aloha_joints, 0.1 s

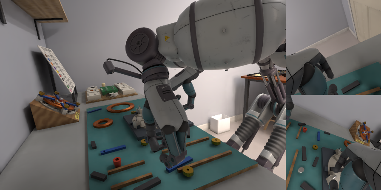R joints 121 14 -90 115 58 -111 121, 623 116 89, 0 0 -100, 90 -44 0, 11, tips 24 36 133, 26 80 135, 9 55 93. L joints 132 46 -103 91 76 -105 143, 802 336 89, 9 -12 -99, 15 -98 14, 7, tips 24 -38 133, 26 -78 135, 8 -54 92. Torso joints 363. Base. Camera 923 626 313, -30 -92 -25, -94 33 -9
[2.297, 0.798, -1.794, 1.596, 1.328, -1.838, 2.498, 0.06, 0.024, -0.038, 0.133, 0.026, -0.078, 0.135, 0.008, -0.054, 0.092, 2.119, 0.247, -1.566, 2.006, 1.017, -1.943, 2.107, 0.09, 0.024, 0.036, 0.133, 0.026, 0.080, 0.135, 0.009, 0.055, 0.093, 0.363, 0.000, 0.000, 0.000]

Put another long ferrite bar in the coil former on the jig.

[2.297, 0.797, -1.793, 1.597, 1.328, -1.839, 2.500, 0.06, 0.024, -0.038, 0.133, 0.026, -0.077, 0.135, 0.008, -0.054, 0.093, 2.173, 0.165, -1.614, 1.975, 1.135, -1.985, 2.303, 0.09, 0.024, 0.036, 0.133, 0.026, 0.080, 0.136, 0.009, 0.055, 0.093, 0.363, 0.000, 0.000, 0.000]
